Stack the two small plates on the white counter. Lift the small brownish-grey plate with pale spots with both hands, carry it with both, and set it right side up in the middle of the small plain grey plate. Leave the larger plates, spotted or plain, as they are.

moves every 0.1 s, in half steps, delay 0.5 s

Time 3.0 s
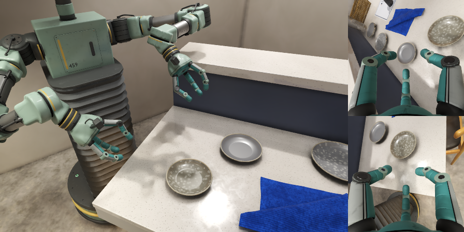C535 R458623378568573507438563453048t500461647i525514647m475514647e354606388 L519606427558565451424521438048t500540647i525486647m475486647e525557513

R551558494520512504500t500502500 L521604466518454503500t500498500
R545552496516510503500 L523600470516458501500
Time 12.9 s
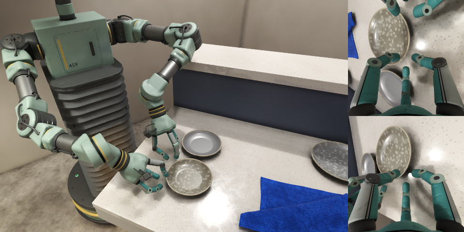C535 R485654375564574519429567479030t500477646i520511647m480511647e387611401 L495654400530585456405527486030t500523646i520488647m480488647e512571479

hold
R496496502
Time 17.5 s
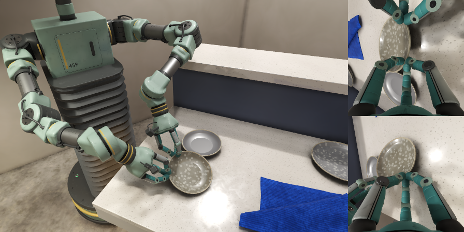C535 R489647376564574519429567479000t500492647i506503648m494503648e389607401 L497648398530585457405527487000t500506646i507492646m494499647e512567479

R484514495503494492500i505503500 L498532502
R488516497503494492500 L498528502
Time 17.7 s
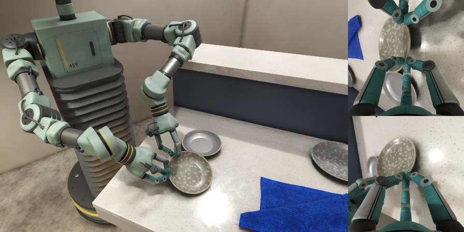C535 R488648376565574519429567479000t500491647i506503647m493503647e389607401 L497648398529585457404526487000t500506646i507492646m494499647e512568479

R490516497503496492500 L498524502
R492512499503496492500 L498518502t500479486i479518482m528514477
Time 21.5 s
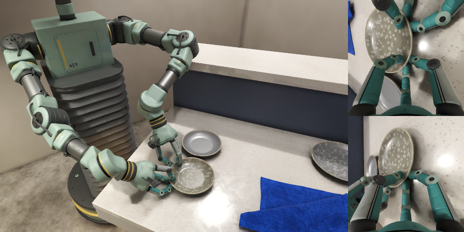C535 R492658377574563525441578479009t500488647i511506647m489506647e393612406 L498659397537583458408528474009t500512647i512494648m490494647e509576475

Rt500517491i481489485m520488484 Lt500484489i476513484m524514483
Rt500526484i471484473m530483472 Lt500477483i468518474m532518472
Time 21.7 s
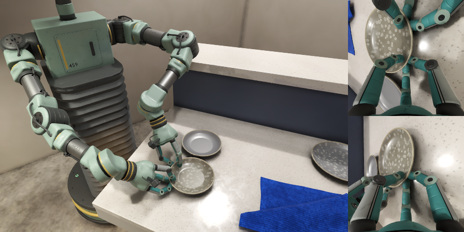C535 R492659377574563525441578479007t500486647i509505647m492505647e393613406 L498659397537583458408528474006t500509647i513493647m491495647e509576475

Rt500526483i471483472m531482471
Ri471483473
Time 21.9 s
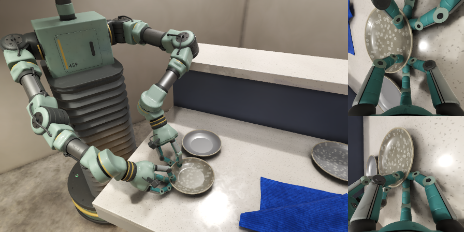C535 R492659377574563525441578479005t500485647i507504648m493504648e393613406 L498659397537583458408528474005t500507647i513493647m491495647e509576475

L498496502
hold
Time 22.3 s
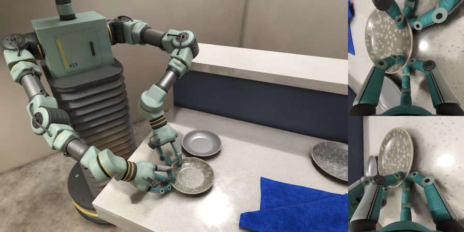C535 R492659377573563525440578479000t500488646i505503646m495503646e393613406 L498659397537583458408528474000t500505645i510494646m494497646e509576475

R496492504
hold
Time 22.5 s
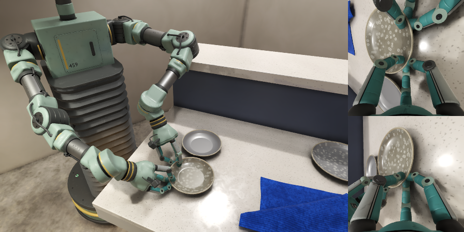C535 R492659377573563525440578479000t500489646i505503646m495503646e393613406 L498659397537583458408528474000t500505645i510494646m494497646e509576475

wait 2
R496488504 L498492502
R496482504 L498486502
R496470504 L498474502
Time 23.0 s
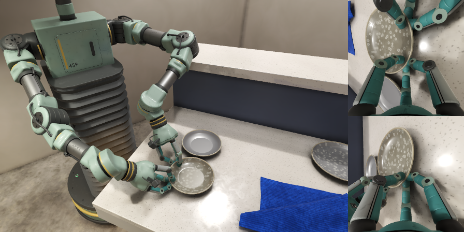C535 R492659377573563525440577479000t500489646i505504646m495503646e393612406 L498659397537583458408528474000t500505645i510494646m494497646e509576475

R496460504 L498466502
R496454504 L498458502i471517476
R494450503 L498456502
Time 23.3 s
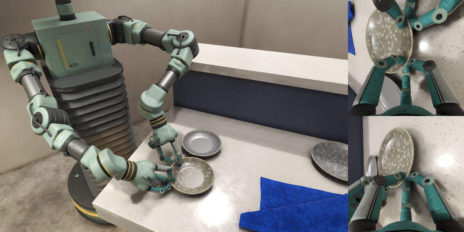C535 R492659377573563525440577479000t500489646i505504646m495503646e393613406 L498658397537583458408528474000t500505645i510494646m494497646e509576475

R494454503 L496458502
R494462503 L496466502
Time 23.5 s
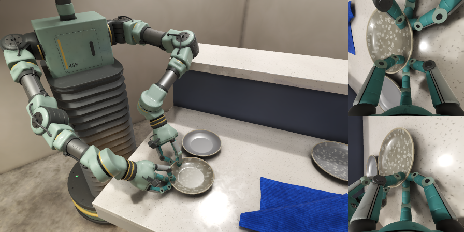C535 R492658377573563525440577479000t500489646i505504646m495503646e392612405 L498658397537583458408528474000t500505645i510495646m494497646e509575475

R496474502 L498478502
hold
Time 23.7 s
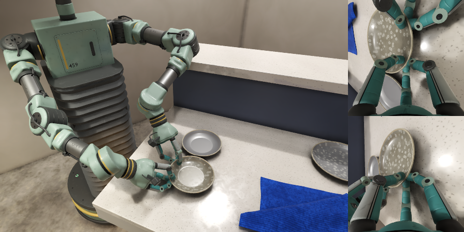C535 R492655377573563525440577479000t500489646i505504646m495503646e391612404 L498655397537583458408528474000t500505645i510495646m494497646e509573476

hold
R498494504500500496500
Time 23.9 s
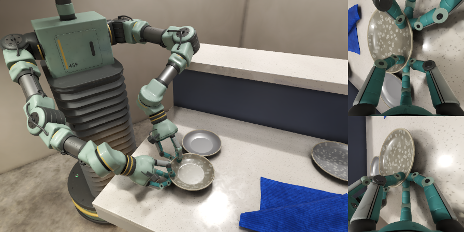C535 R492651377573563525440577479000t500489646i505504646m495503646e390611403 L498651397537583458408528474000t500505645i510495646m494497646e510571476

hold
R496494504
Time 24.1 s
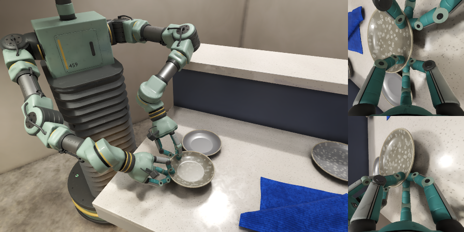C535 R491649377573563525440577479000t500489646i505504646m495503646e390610402 L498649397537583458408528474000t500505645i510495646m494497646e510569476

hold
R499494512500498498500 L499496512500498500500
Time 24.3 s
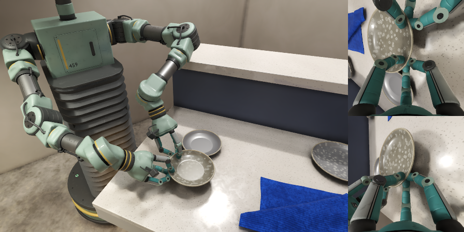C535 R491648377573563525440577479000t500489646i505504646m495503646e390610402 L498648397537583458408528474000t500505645i510495646m494497646e510569476

R509494531500494500500 L505498531500494502500
R520494554500488500500 L511498557500488502500
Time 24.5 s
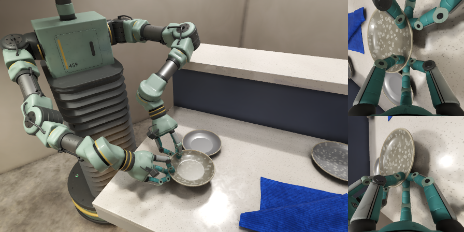C535 R492648377573563525440578479000t500489646i505504646m495503646e390611402 L498648397537583458408528474000t500505645i510495646m494497646e510569476

R532492577500482502500 L519498580500484502500
R539492592500480502500 L524496594500480502500
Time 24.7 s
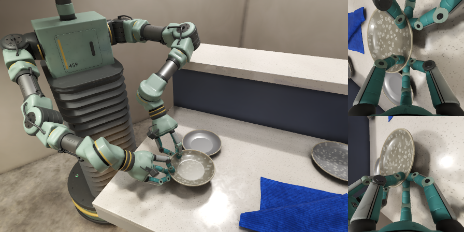C535 R492648377574563525441578479000t500489646i505504646m495503646e389611402 L498648397537583458408528474000t500505645i510495646m494497646e510569476

R542492598500478502500 L526498600502478504500
R540494596502478502500 L524498598502478504500
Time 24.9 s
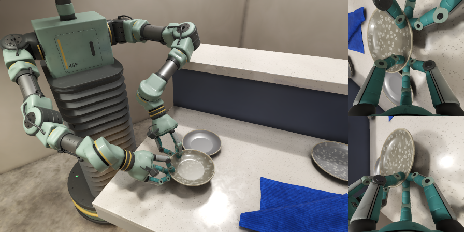C535 R492648378573563526441578479000t500489646i505504646m495503646e390611403 L498648399537583458408528473000t500505645i510495646m494497646e510569477

R537494589502480502500 L522498592502480504500
R531494581500482500500 L519498582502482502500
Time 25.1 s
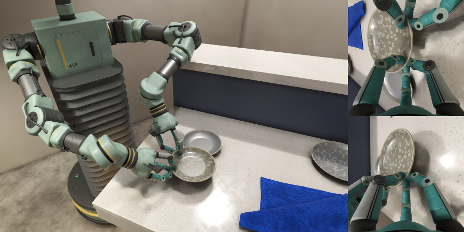C535 R494648383572563529441577476000t500489646i505504646m495503646e392611404 L500648404538583459409527469000t500505645i510495646m494497646e513568481

R528496575500484500500 L516500574502484502500
R523498564500486500500 L513502565502486502500
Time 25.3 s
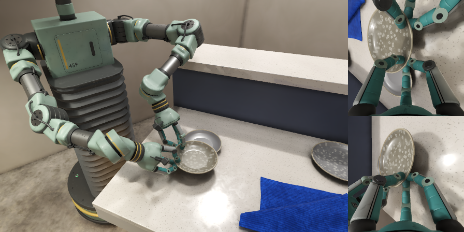C535 R498648391569564533442576472000t500489646i505504646m495503646e395610406 L502648412540583461411526464000t500505645i510495646m494497646e516567486

R517502556 L511506555
R511510541500494500500 L509514541500494500500
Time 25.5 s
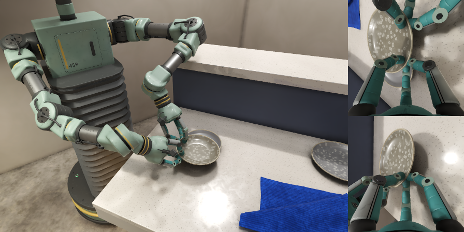C535 R502648399566565538443576469000t500489646i505504646m495504646e399609409 L504648420541584464413525458000t500505645i510494646m494497646e518567491

R504518524 L504522524
R499522510 L499526510
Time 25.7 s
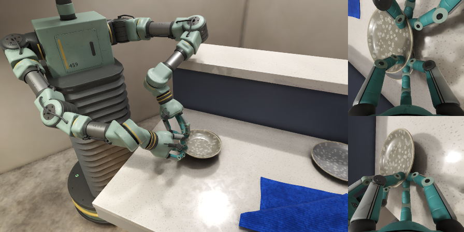C535 R505648405564566540444576466000t500489646i505504646m495503646e402609411 L506648427542584466415525454000t500505645i510495646m494497646e520567495

R496520502502500498500 L498522502502500500500
R496512502 L498514500
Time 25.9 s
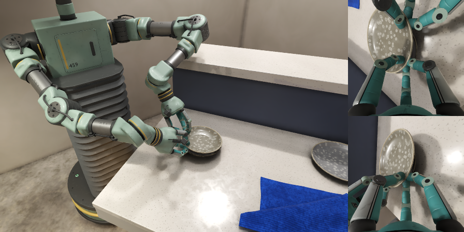C535 R507648410562566543445575464000t500489646i505504646m495504646e405608413 L507649432543584468416524451000t500505645i510494646m494497646e522567499

hold
hold
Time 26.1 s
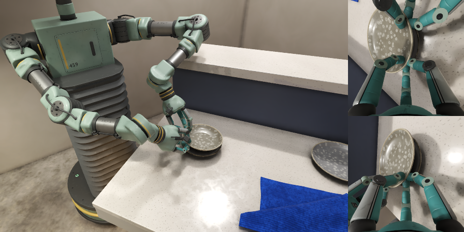C535 R508650413561566543445575463000t500489646i505504646m495504646e406608414 L508650434543584468417524450000t500505645i510495646m494497646e523568501

hold
hold
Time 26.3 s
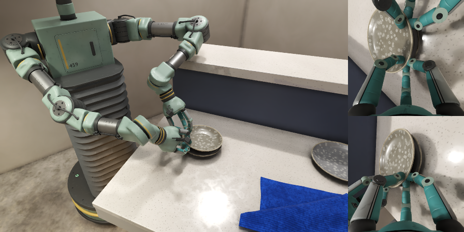C535 R508652413561566543445575463000t500489646i505504646m495503646e406609415 L508653434544584468417524450000t500505645i510495646m494497646e523569500

hold
R496496502
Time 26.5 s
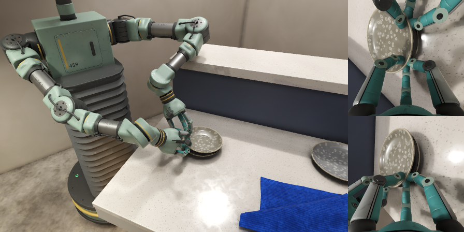C535 R508653413561566544445575464000t500489646i505504646m495503646e407609416 L508653434544584468417524450000t500505645i510494646m494497646e523570500

hold
hold
hold
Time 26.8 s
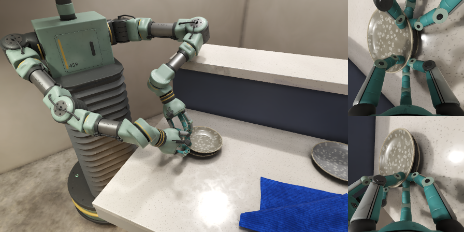C535 R508653413561566544445575464000t500489646i505504646m495503646e407609416 L508653434544584468417524450000t500505645i510494646m494497646e523570500

R494498501500500500500t500513493i484490488m517490488 L496500502t500488493i484509490m517509489
R494496500t500501500i499500500m501500500 L494500503t500501500i499500500m501500500
R492496499t500498500i501501500m499501500 Lt500502500i501499500m499499500
R490496499t500497500i502501500m498501500 L492500505t500503500i502499500m497499500
R490498497t500497499i503502499m497501499 L492500505t500503500i502499499m496499500
R488496495t500492500i509505500m490505500e498504502 L489498507t500509500i506497499m490495500
R481486490t500484500i517510500m483510499e488508495 L485496511t500521501i515491500m480489501
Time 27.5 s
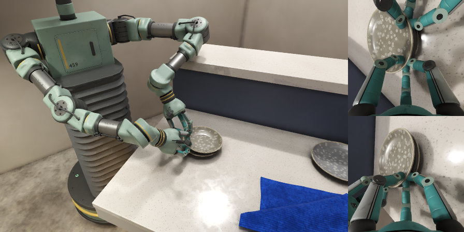C535 R508653413561566544445575464001t500488646i505504646m495504647e407609416 L508653434544584468417524450001t500506645i511494646m494496646e523570500

R467476485t500487501i519510501m481512500e476510480 L479492512500498500500t500528501i521488501m471483500
R450460472t500494500i513506500m483510499 L477488508500494500500t500531501i524486501m470482499
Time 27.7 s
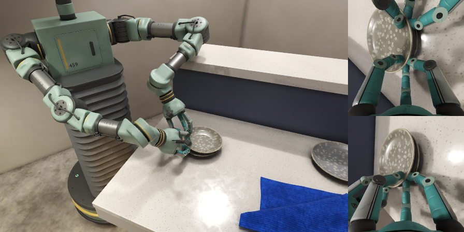C535 R507653413561566544445575464005t500486647i507505646m493505647e407609416 L508653435544584468417524450004t500508645i513493646m494496646e523570500

R433452458i506502500m494504500 L476488502500488498500t500523500i519489500m479488500
R420444447t500501500i501500500m500500501 L481492492502484498500t500514501i510494500m490494501
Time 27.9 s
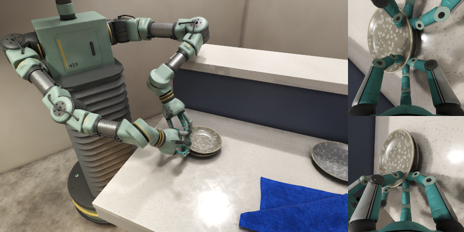C535 R507653412561566544445575464009t500483646i508506645m491505646e406609415 L507653435543584468417524450007t500508644i514492646m492495645e522570500

R411442440i499499501m503498501 L487496485502480498500
R405440436 L494498479502480498500
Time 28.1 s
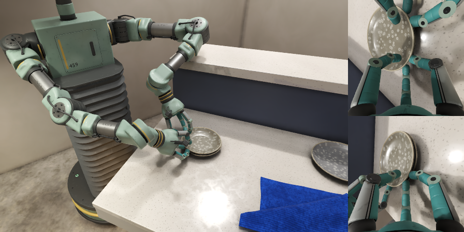C535 R505652411561566544445575464033t500473647i520512646m480512646e404611414 L506653436543585469417524450037t500525646i524486646m478487646e522570500

R405442436 L498498480500480498500
R411446440i499500500m501499500 L500498480500480498500
